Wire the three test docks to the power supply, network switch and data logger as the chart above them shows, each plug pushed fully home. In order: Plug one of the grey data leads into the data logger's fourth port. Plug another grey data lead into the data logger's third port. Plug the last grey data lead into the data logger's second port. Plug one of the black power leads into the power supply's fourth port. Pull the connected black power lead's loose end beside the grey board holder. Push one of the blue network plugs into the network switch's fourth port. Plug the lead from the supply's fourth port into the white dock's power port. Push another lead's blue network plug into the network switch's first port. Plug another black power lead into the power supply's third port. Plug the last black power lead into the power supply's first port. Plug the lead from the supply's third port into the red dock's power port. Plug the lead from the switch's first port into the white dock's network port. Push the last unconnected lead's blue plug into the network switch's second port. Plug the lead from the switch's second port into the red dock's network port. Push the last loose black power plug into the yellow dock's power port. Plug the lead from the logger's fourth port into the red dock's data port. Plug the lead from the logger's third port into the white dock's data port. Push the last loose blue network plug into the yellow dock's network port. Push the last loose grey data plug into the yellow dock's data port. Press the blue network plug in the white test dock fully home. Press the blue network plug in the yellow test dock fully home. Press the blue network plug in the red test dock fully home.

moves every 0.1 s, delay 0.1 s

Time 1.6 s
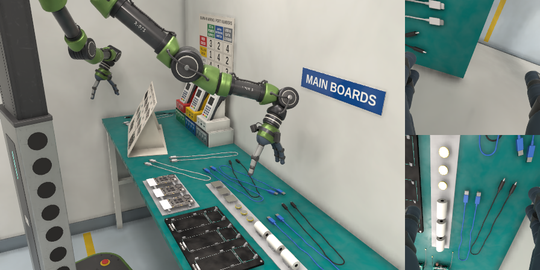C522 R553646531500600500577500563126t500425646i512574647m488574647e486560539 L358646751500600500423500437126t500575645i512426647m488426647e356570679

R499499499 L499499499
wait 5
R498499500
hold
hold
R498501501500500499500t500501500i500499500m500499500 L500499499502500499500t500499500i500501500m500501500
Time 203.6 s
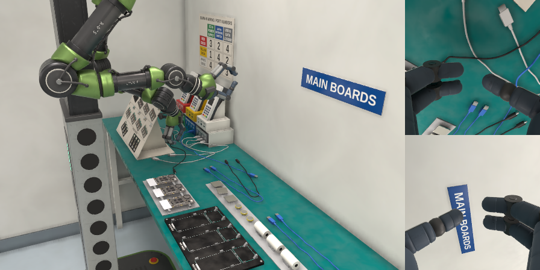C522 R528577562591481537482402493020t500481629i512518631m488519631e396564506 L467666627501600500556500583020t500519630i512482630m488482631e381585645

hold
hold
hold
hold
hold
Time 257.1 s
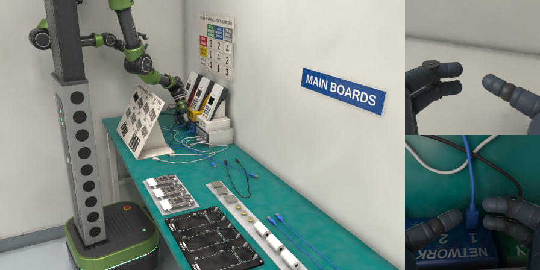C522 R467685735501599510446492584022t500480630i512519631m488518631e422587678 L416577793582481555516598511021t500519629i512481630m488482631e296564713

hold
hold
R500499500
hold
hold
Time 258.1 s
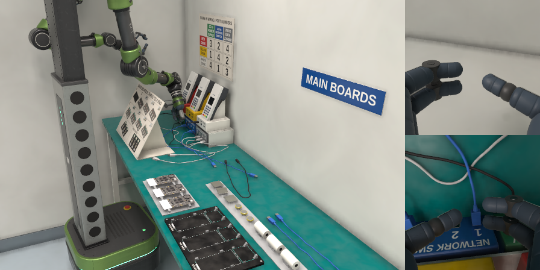C522 R464679731503599511460491591022t500480630i512519631m488518631e418589672 L416577793582481555516598511021t500519629i512481630m488482631e296564713

R503471460515543496500
R506470457516543496500
R509471456515543496500
R511473457513544497500
R512475458511544499500
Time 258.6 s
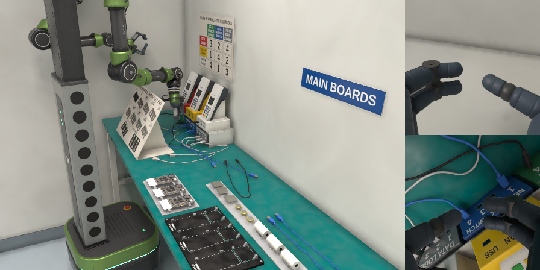C522 R466667715519595525519472594022t500480630i512519631m488518631e408591654 L416577793582481555516598511021t500519629i512481630m488482631e296564713

R514477459510545500500
R516479459509545501500
R517480460509545501500
R518482460508545502500
R519484461508546503500
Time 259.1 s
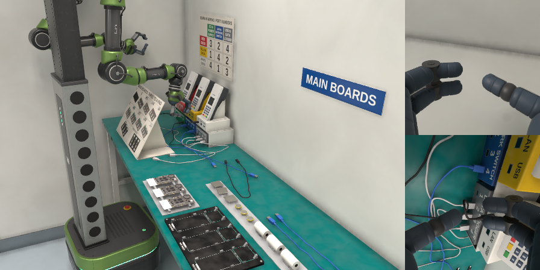C522 R473658698534592521571461558022t500480630i512519631m488518631e398590647 L416577793582481555516598511021t500519629i512481630m488482631e296564713

R521485462507546503500
R522486462507546503500
R524488463507545503500
R525490463508545503500
R526491463508545504500
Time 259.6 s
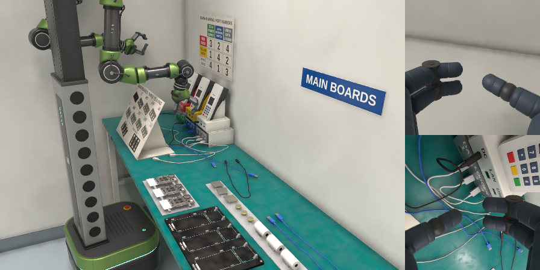C522 R481652683539592508592461503022t500480630i512519631m488518631e395590651 L416577793582481555516598511021t500519629i512481630m488482631e296564713

R526493463509545504500
R527494464509545504500
R528495464509545504500
R530497464509545505500
R532498464509545505500
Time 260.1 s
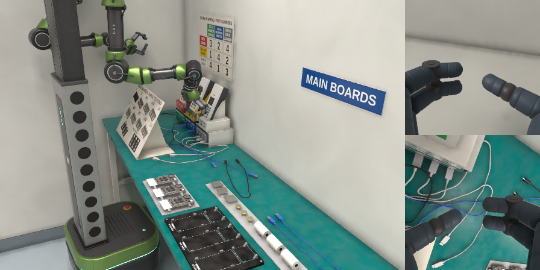C522 R493649668534594496575470441022t500480630i512519631m488518631e402591655 L416577793582481555516598511021t500519629i512481630m488482631e296564713

R534501464510544506500
R535502464510544508500
R537505463510544509500
R539506463510544510500
R541509463509544510500
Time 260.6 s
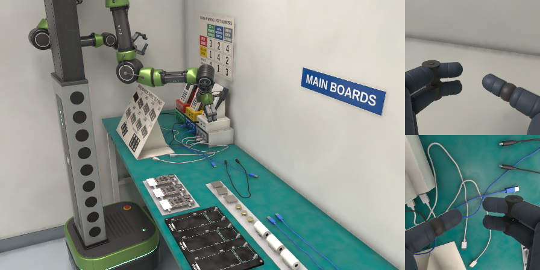C522 R507650653518598492526487404022t500480630i512519631m488518631e416591655 L416577793582481555516598511021t500519629i512481630m488482631e296564713

R542511464509544510500
R541513467507544508500
R540515469506545505500
R537516473504545503500
R535516476502546501500
